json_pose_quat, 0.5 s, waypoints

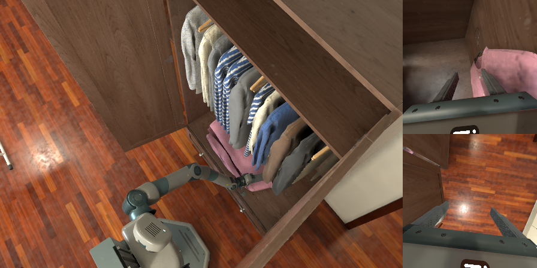R 455 -636 980, 0 0 -100, 0 -100 0, 128. L 859 59 392, 91 -31 -26, -25 8 -97, 70. Camera 183 -291 2599, 21 36 -91, 82 -56 -3
{"right": {"position": [0.455, -0.636, 0.980], "rotation": [0.001, -1.000, 0.000, 0.001], "gripper": 0.128}, "left": {"position": [0.859, 0.059, 0.392], "rotation": [0.354, -0.464, 0.644, -0.495], "gripper": 0.070}}

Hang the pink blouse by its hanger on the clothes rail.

{"left": {"position": [0.800, 0.060, 0.379], "rotation": [0.354, -0.466, 0.644, -0.493]}}
